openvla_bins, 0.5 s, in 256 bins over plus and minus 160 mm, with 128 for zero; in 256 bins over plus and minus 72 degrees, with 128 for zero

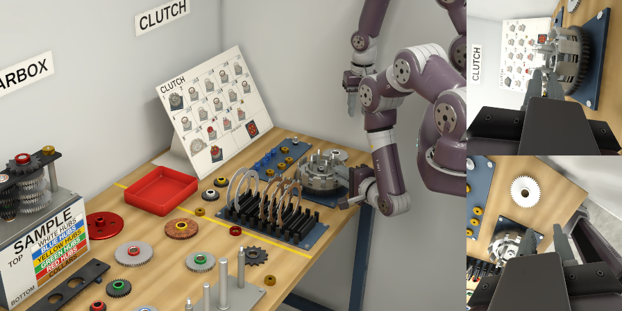R 368 -131 1923, 0 87 50, 99 -7 11, 30. L 291 48 1780, -46 -30 83, 7 92 38, 12. Base. Camera 1019, 0 -87 -50

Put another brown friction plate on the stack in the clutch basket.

128 128 128 128 128 128 81 119 119 107 124 134 119 39 128 128 128
